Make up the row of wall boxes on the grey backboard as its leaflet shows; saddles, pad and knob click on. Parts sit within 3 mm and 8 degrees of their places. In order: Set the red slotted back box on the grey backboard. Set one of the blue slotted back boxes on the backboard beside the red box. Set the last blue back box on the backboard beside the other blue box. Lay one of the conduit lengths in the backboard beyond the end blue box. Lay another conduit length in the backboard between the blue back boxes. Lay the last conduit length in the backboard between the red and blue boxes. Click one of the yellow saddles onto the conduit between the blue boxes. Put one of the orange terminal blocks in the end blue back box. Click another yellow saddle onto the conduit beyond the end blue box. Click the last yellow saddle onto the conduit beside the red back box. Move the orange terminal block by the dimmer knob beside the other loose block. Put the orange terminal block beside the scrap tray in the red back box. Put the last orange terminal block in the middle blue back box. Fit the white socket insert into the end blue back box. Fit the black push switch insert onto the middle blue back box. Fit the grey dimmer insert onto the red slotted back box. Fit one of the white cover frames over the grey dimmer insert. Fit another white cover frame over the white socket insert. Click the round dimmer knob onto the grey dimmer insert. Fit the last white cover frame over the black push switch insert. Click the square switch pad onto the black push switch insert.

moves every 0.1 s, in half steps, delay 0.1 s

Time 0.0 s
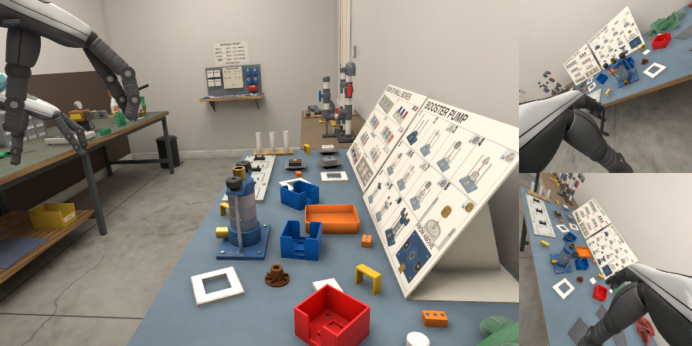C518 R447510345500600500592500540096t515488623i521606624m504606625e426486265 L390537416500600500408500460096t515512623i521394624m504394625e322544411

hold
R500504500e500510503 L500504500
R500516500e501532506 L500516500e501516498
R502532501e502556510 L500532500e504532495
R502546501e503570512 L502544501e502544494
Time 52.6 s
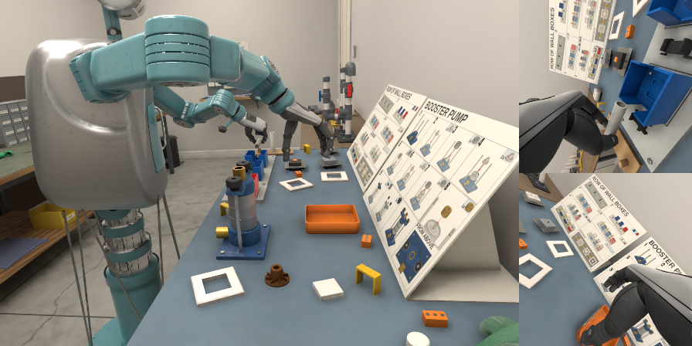C518 R525557453500600500598500522085t515497624i521597625m504596625e470495382 L494574574507582557401500513006t515468624i515439625m507455563e420548604

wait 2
L500502500
L502508501
L502510501
L500510500499500502500
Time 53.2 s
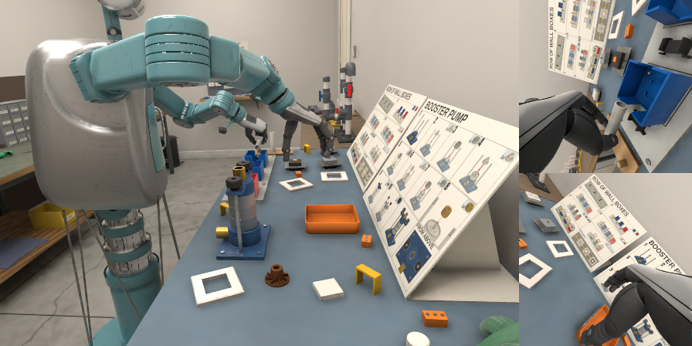C518 R525557453500600500598500522085t515497624i521597625m504596625e470495382 L494576574508582557401500513006t515468624i515439625m507455563e419548604

L498510499
L500512500
L500512500
L500512500
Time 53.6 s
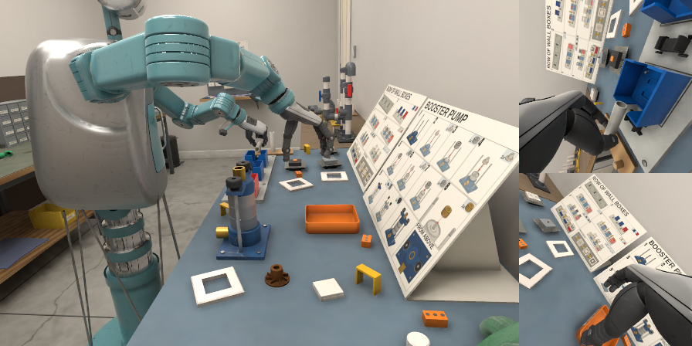C518 R525557453500600500598500522085t515497624i521597625m504596625e470495382 L494578574507582556401500513006t515468624i515439625m507455563e419549604

L500510500
L500510500
L500510500498500499500
L500512500
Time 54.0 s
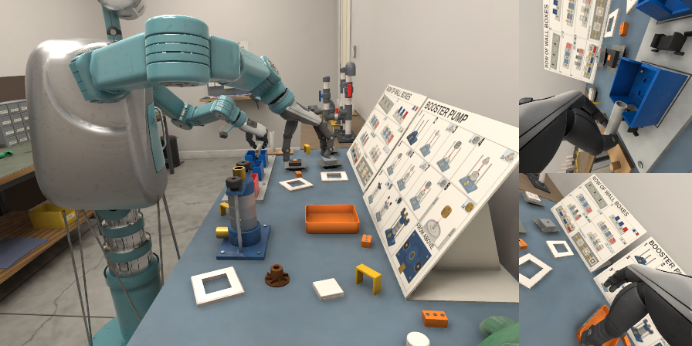C518 R525557453500600500598500522085t515497624i521597625m504596625e470495382 L494580574507583556401500513006t515468624i515439625m507455563e418549604

L500512500
L500510500
L500510500499500502500
L500510500
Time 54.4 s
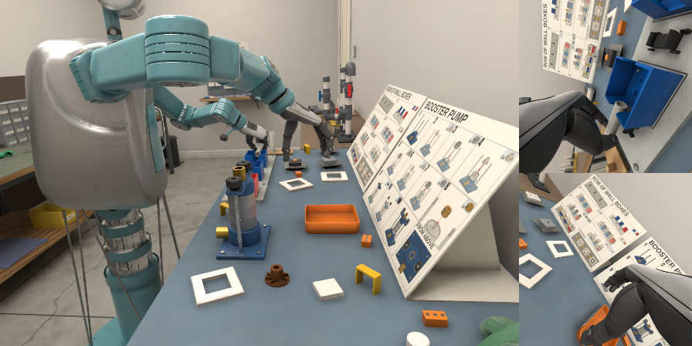C518 R525557453500600500598500522085t515497624i521597625m504596625e470495382 L494582574507583556401500513006t515468624i515439625m507455563e417550603

L500512500
L500512500
L500510500
L500508500
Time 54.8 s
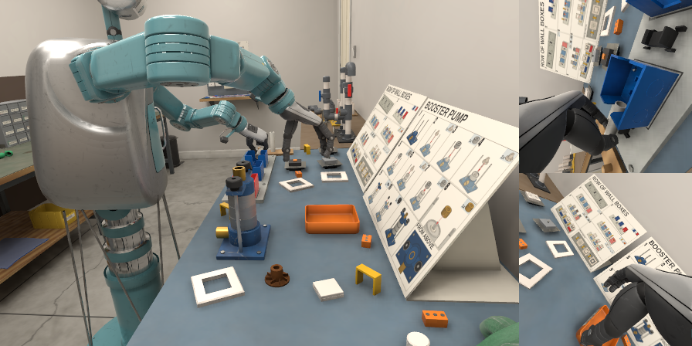C518 R525557453500600500598500522085t515497624i521597625m504596625e470495382 L494585574507583555401500513006t515468624i515439625m507455563e417551603

hold
hold
hold
Lt501492498i501507498
L500498500t501500500i500501500
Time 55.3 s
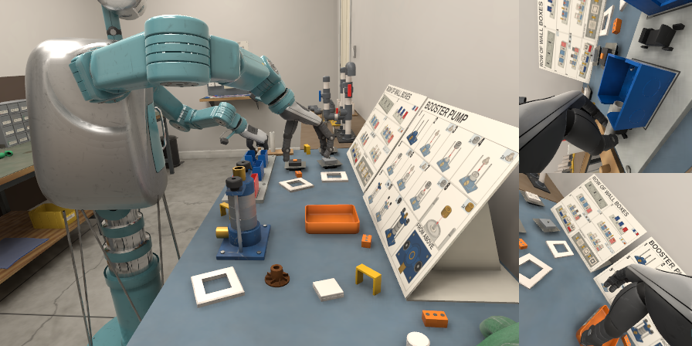C518 R525557453500600500598500522085t515497624i521597625m504596625e470495382 L494586574507583555401500513006t515468624i515439625m507455563e416551603

Lt500501500i500499500
L500498500t500502500i500499500
Lt500502500i500498500
Lt500502500i500497500
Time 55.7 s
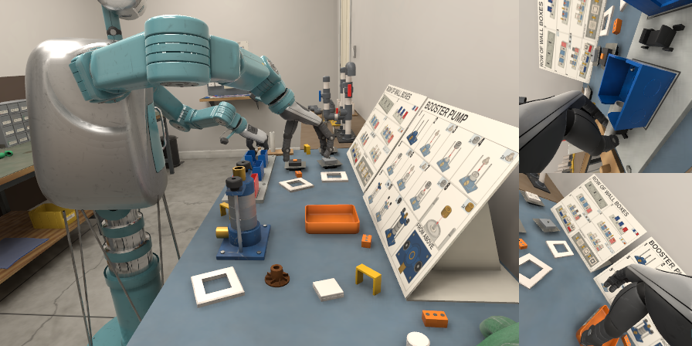C518 R525557453500600500598500522085t515497624i521597625m504596625e470495382 L494585574507583555401500513009t515471624i515437626m507455563e417551603

Lt500504500i500495500m500502503
Lm500502505
Lm500501508
L500490500
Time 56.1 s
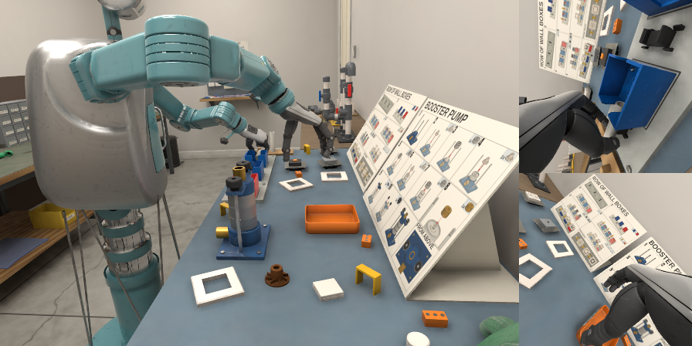C518 R525557453500600500598500522085t515497624i521597625m504596625e470495382 L494585574507583555401500513014t515474624i515432626m507457567e417551603

L500470500m500500502
L500460500497500500500t500502500i500498500m499500502e511482509
L500462500496498499500m499500502
L497466503491496498500
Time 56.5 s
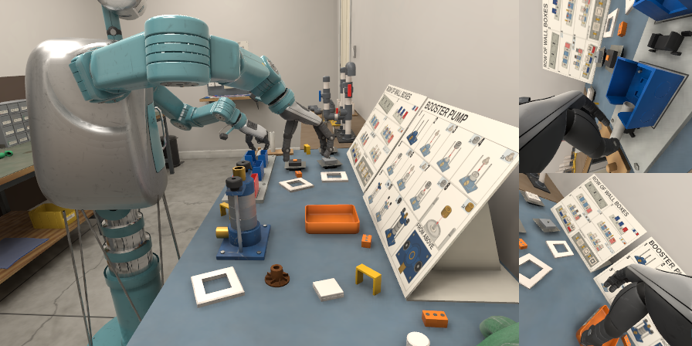C518 R525556453500600500598500522085t515497624i521597625m504596625e470495382 L494579574507584554401500513016t515475624i515431626m506457571e418548604

L498466506484496497500m500500502
L490464512477494497500m500500502
L481464521470492496500
L471470530465490495500
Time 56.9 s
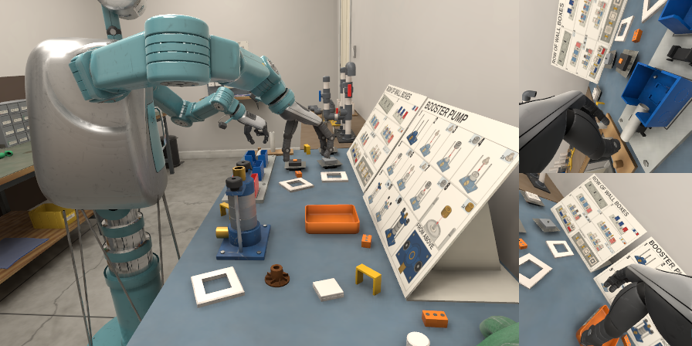C518 R525557453500600500598500522085t515497624i521597625m504596625e470495382 L493572575507590543400503509018t515476624i515430626m506457574e414545609

L464482538464490497500
L463492542464490497500
L467498548464490494500
L474498551464490494500
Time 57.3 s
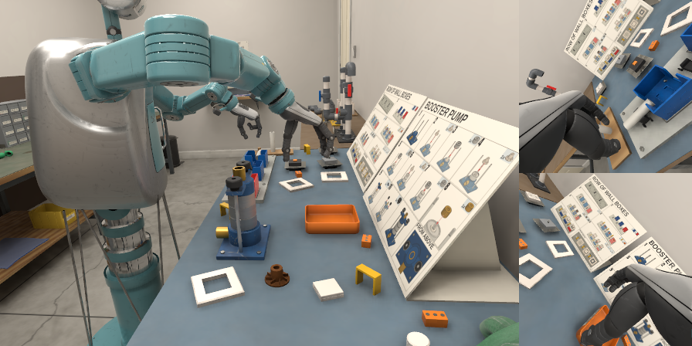C518 R525557453500600500598500522085t515497624i521597625m504596625e470495382 L486569583508598519400508500018t515476624i515430626m506457574e398538618

L483500556463490496500
L491500559463490496500
L498500560464490494500
L505500558464490494500
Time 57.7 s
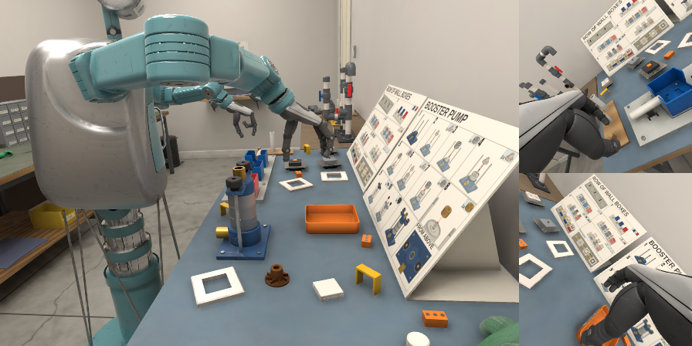C518 R525557453500600500598500522085t515497624i521597625m504596625e470495382 L483569593511599492401510490018t515476624i515430626m506457574e385524624

L511502557464490494500
R500500500 L518504558464488494500
L523508554464488494500
L531510548463490496500
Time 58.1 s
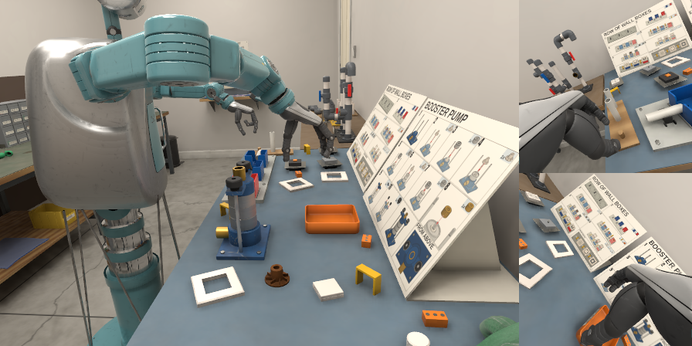C518 R525557453500600500598500522085t515497624i521597625m504596625e470495382 L485569603516594471402510481018t515476624i515430626m506457574e382519625

L536514542463490496500
L541518533464490494500
L544520522464490494500
L545522511465490495500
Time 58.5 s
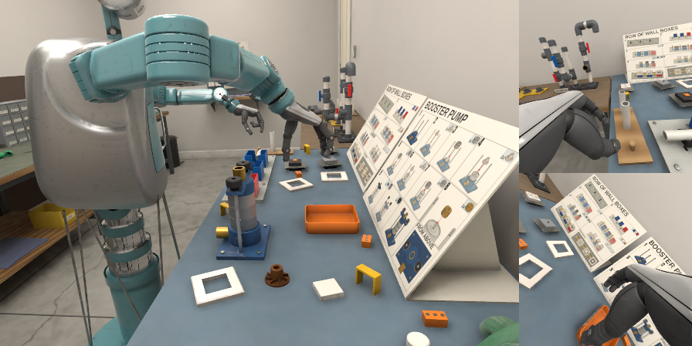C518 R525557453500600500598500522085t515497624i521597625m504596625e470495382 L492571611522583448404508471018t515476624i515430626m506457574e387530622

L544528499465490495500
L536530490468490495500
L524526486474492497500
L515520484481494498500
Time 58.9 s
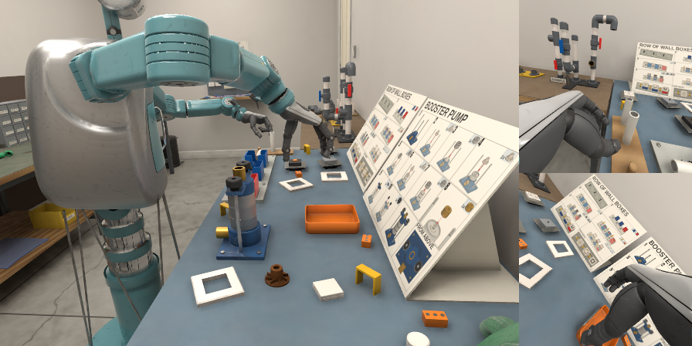C518 R525557453500600500598500522085t515497624i521597625m504596625e470495382 L502577611529564429407502463018t515476624i515430626m506457574e397543615

L510514485487494497500
L507512488491496498500
L505508491
L502506494
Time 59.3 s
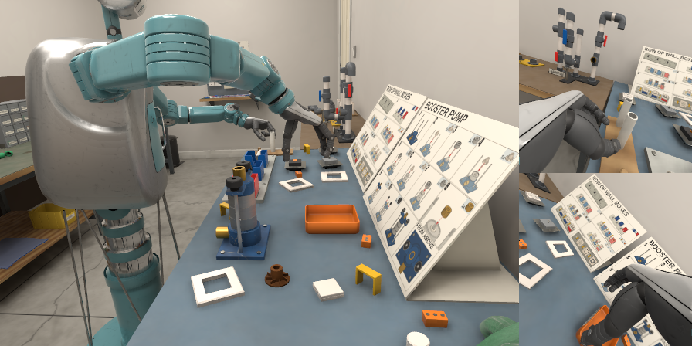C518 R525556453500600500598500522085t515497624i521597625m504596625e470495382 L504580608533557425408500460018t515476624i515430626m506457574e398546612

hold
L500502497
hold
hold
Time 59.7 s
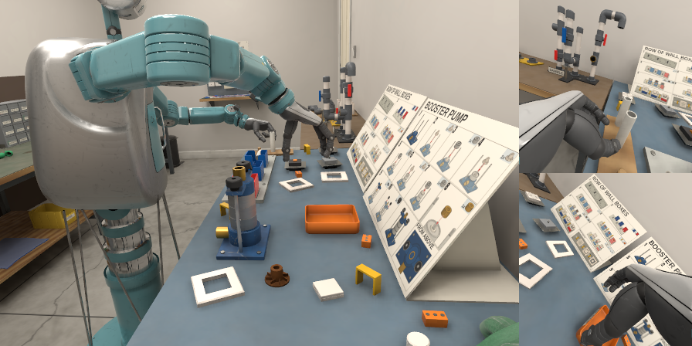C518 R525557453500600500598500522085t515497624i521597625m504596625e470495382 L504580607533557425408500460018t515476624i515430626m506457574e398547612

hold
L505508491
L508514481
L510518475
L510518478
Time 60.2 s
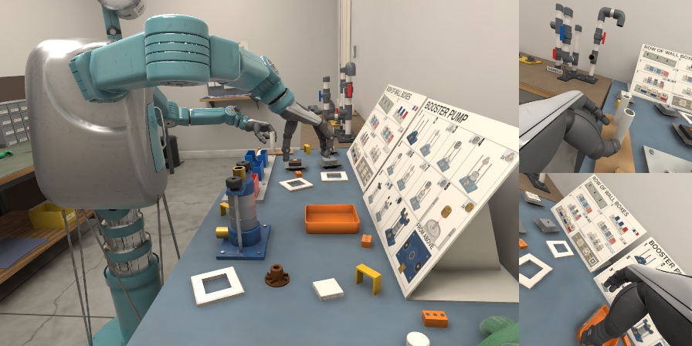C518 R525557453500600500598500522085t515497624i521597625m504596625e470495382 L506582605533557425408500460018t515476624i515430626m506457574e399548611

L508516481
L507512485t500498500i500503500
L506508489t500495500i500506500
L503504493
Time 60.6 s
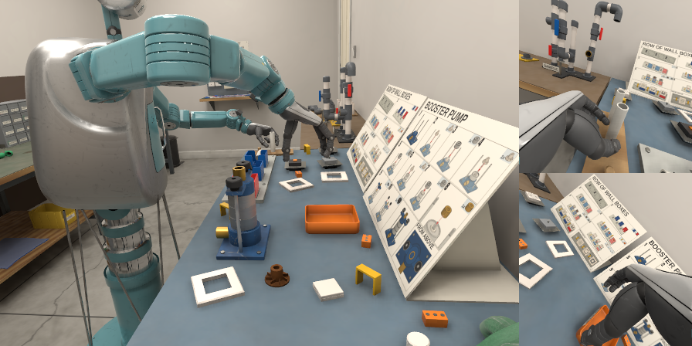C518 R525557453500600500598500522085t515497624i521597625m504596625e470495382 L507585601532557425408500460017t515476624i516431626m506457574e400550609

Lt500496500i500506500
Lt500496500i500506500
Lt500496500i500506500
hold
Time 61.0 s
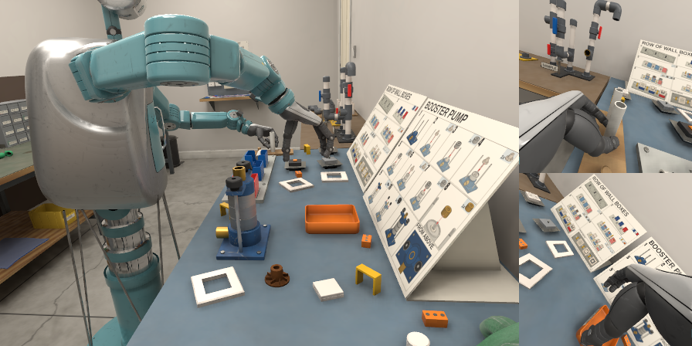C518 R525557453500600500598500522085t515497624i521597625m504596625e470495382 L507585600533557425408500460008t515470624i516437626m506457574e400550609

Lt500499500i501505499
Lt500493498i501510497m500500498
Lt501487496i503516494m500500497
Lt501485495i502517494m500500497
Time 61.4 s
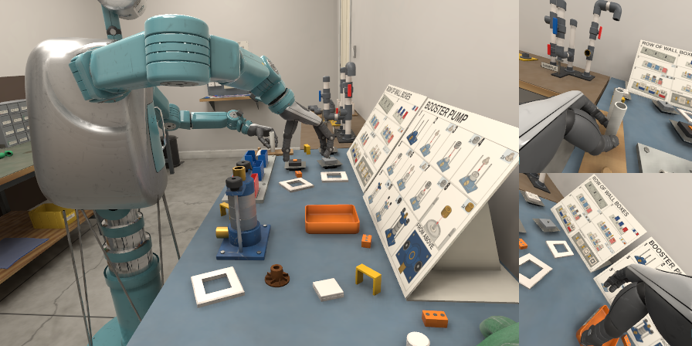C518 R525557453500600500598500522085t515497624i521597625m504596625e470495382 L507585600533557425408500460006t515470624i516439626m506457573e400550609

L500490500t502484495i503517494m500500497e498490509
L500472500t501484495m500500497
L500460500m500500497
L500458500504502501500m500500497
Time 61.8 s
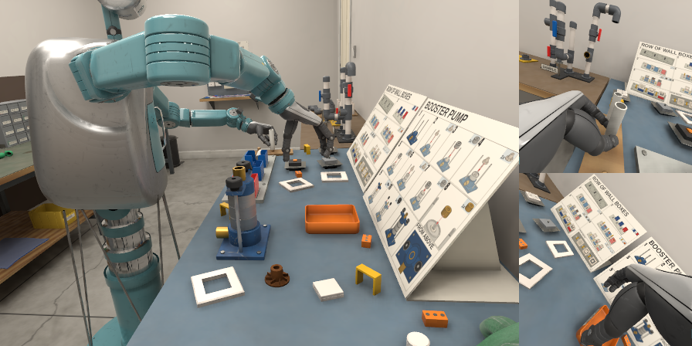C518 R525556453500600500598500522085t515497624i521597625m504596625e470495382 L507581600533557425408500460006t515469624i516440626m506456569e399547612

L500458497512504502500
L499452494519506502500t502484495m500500497
L498444486526508503500
L496436476532508505500m500500497
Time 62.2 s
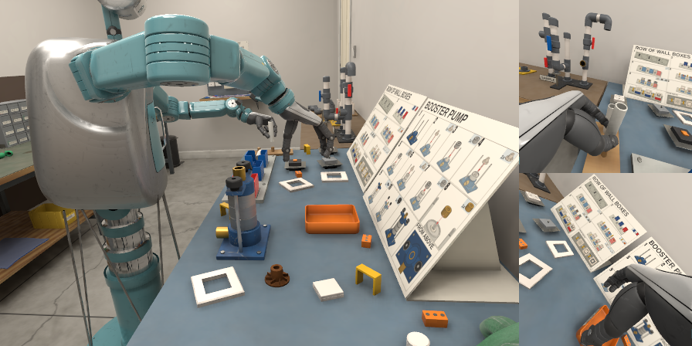C518 R525557453500600500598500522085t515497624i521597625m504596625e470495382 L507571599529567432407503464006t515469624i516440626m506456566e399540617

L494434467535510505500
L490436458535510505500
L487442449535510505500t503484495m500499498
L485450442536510506500
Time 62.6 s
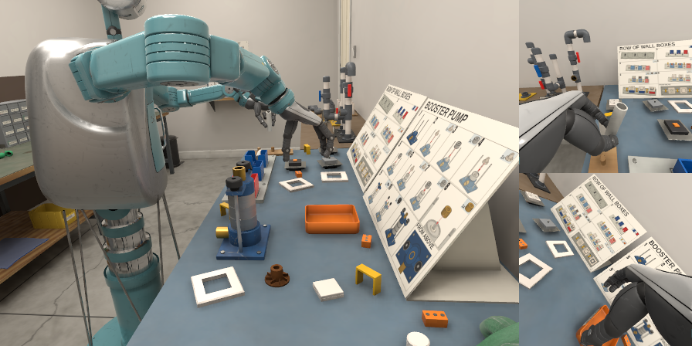C518 R525557453500600500598500522085t515497624i521597625m504596625e470495382 L505560592523582447405507471006t515469624i516440626m506456564e399533620

L483458438536510506500
L483466432536510506500
L484476428536512506500
L482486427536512506500
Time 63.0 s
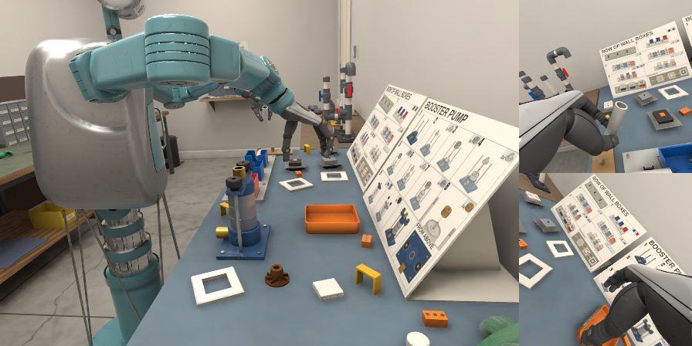C518 R525557453500600500598500522085t515497624i521597625m504596625e470495382 L501552580516594470403510480006t516469624i516440626m506455563e405530621

L480492425536510506500
L480498425535510505500
L480502425535510505500
L480508425536510506500
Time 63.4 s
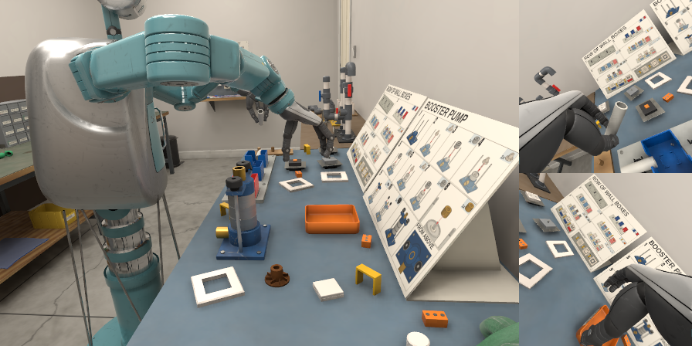C518 R525557453500600500598500522085t515497624i521597625m504596625e470495382 L497551563511599497401511491006t516469624i516440626m506455563e421533613

L480514425537510504500
L480522425536510506500
L481532431536510506500
L483542438536510506500
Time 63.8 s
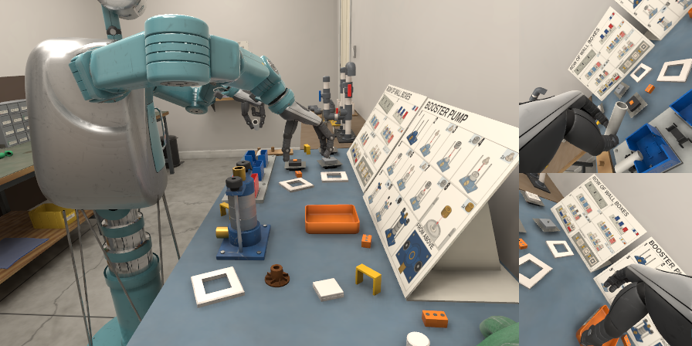C518 R525557453500600500598500522085t515497624i521597625m504596625e470495382 L493555549508597523400508501006t516469624i516440626m506455563e436535601

L486550447536510506500e546508442
L489558456536510506500
L492558468532508505500
L493552479526508503500
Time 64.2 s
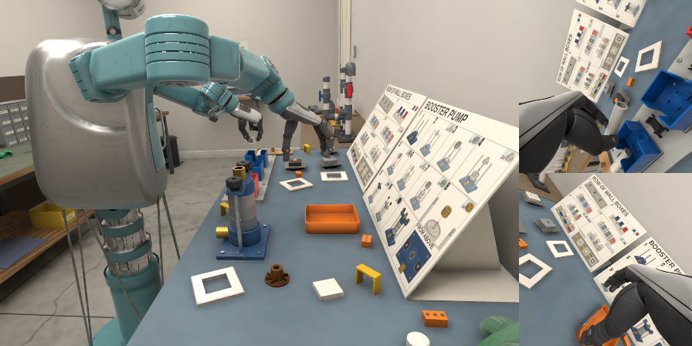C518 R525557453500600500598500522085t515497624i521597625m504596625e470495382 L490566540507588547400503509006t516469624i516440626m506455563e444538589

L496542489520506503500
L499532494513504503500
L500522497509502502500
L501514498
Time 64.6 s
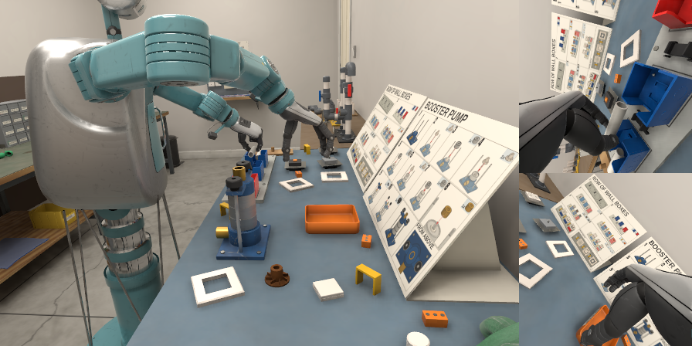C518 R525557453500600500598500522085t515497624i521597625m504596625e470495382 L490573539507582556401500512006t516469624i516440626m506455563e446540586

L500510500
hold
hold
L500500500
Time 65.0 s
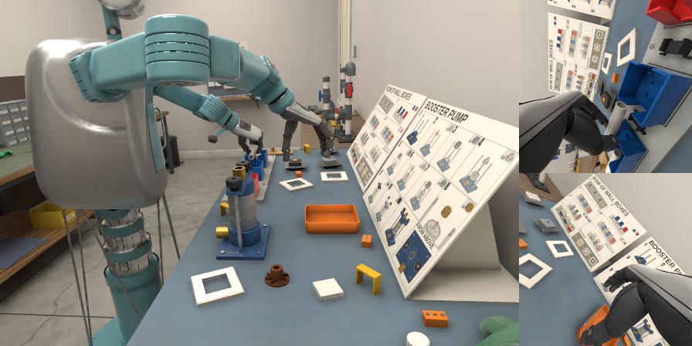C518 R525557453500600500598500522085t515497624i521597625m504596625e470495382 L490575539507582557401500512006t516469624i516440626m506455563e445540585

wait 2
L500502500
L503506500
L503510500
L501510498
L500510500
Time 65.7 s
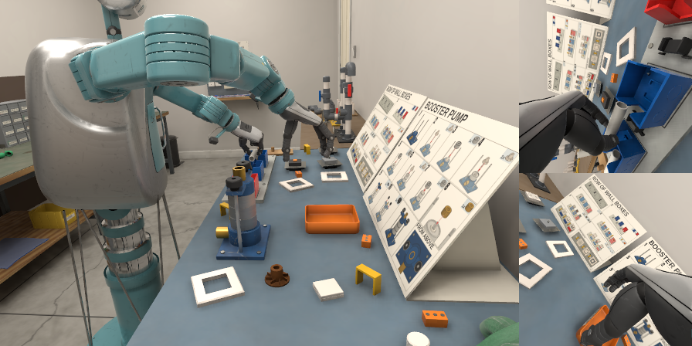C518 R525557453500600500598500522085t515497624i521597625m504596625e470495382 L490576539507582557401500512006t516469624i516440626m506455563e445541585

L500512500498502499500
L500512500
L500510500
L500510500
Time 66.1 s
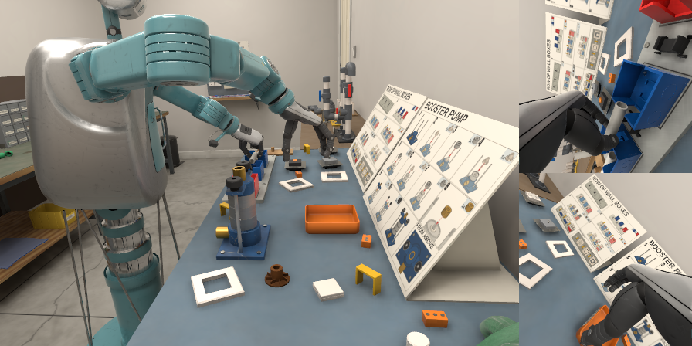C518 R525557453500600500598500522085t515497624i521597625m504596625e470495382 L490579539508582556401500513006t516469624i516440626m506455563e444542586

L500512500
L500512500
L500510500
L500510500
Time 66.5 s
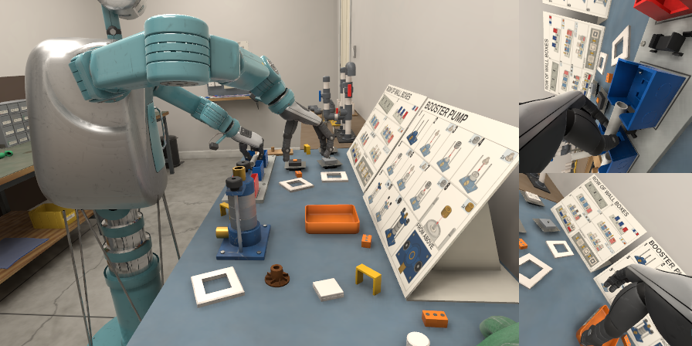C518 R525557453500600500598500522085t515497624i521597625m504596625e470495382 L490581539508582556401500513006t516469624i516440626m506455563e443543586

L500510500499500502500
L500510500e500498503
L500510500
L500512500498500499500
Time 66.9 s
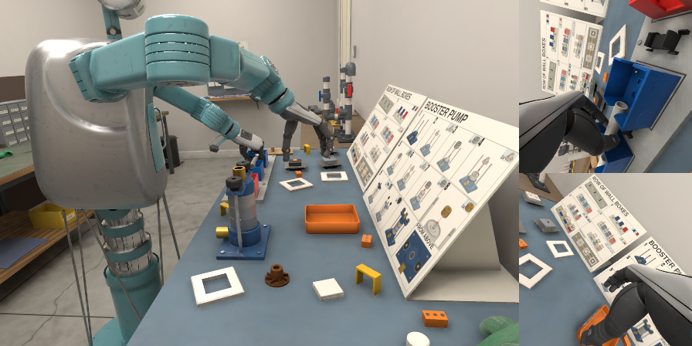C518 R525557453500600500598500522085t515497624i521597625m504596625e470495382 L490583539507583556401500513006t516469624i516440626m506455563e443543586

L500512500
L500510500
L500508500
hold
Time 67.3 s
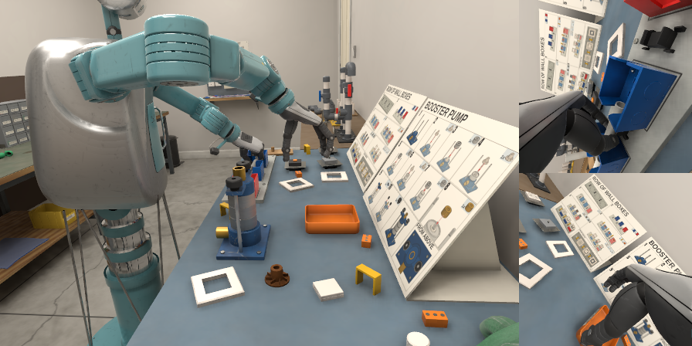C518 R525557453500600500598500522085t515497624i521597625m504596625e470495382 L490585539507583555401500513006t516469624i516440626m506455563e442544586

L500502500
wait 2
Lt502492498i501508498
L500500500t501500500i500501500
Lt500501500i500499500
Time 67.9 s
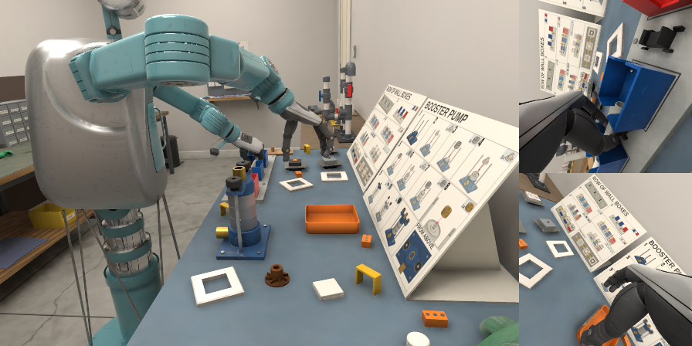C518 R525557453500600500598500522085t515497624i521597625m504596625e470495382 L490585539507583555401500513007t516469624i516439626m506455563e442544586

Lt500502500i500499500
L500500500t500502500i500498500
Lt500502500i500497500
Lt500505500i500493499m500501504
